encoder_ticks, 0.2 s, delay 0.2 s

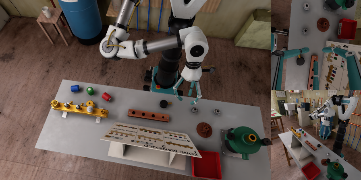R joints 55 21 -75 129 45 -104 113, 455 71 187, 28 15 -95, 91 -36 21, 46, tips 0 -29 200, 25 15 200, -25 15 199. Torso joints 471. Base. Camera 825 -108 947, -44 -9 -89, -18 98 -2
2671,2285,1196,3512,2566,870,3338,46,0,-29,200,25,15,200,-25,15,199,471,0,0,2048

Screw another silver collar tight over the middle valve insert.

2714,2171,1127,3349,2662,917,3166,46,0,-29,200,25,15,200,-26,15,199,471,0,0,2048
